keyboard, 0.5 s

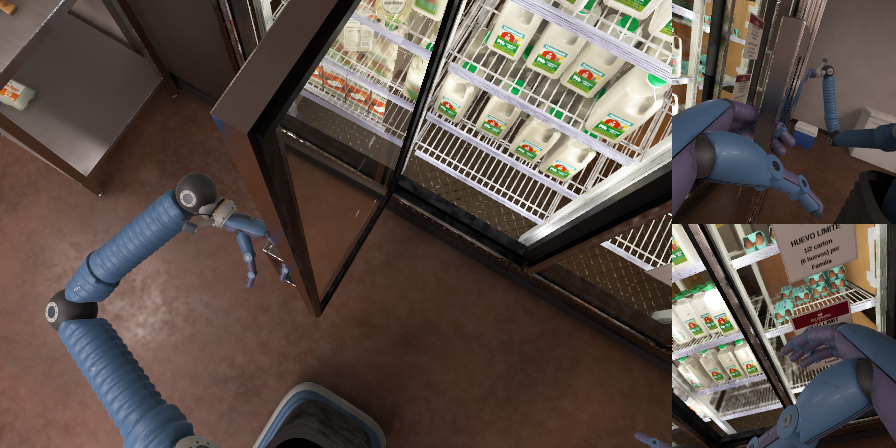R 659 1138 -103, -52 47 71, 81 0 59, 116, tips 15 -27 139, 23 111 142, 6 111 142, -11 112 137. L -146 1165 177, 25 42 -87, -96 21 -17, 62, tips 15 -2 143, 23 -80 143, 6 -79 142, -11 -80 138. Camera 2298, 0 97 25, 100 0 0

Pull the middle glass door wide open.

R> a1 L> d5 w19 z19 thumb 0 9 -2 index 0 -11 -1 middle 1 -14 0 ring 0 -10 0
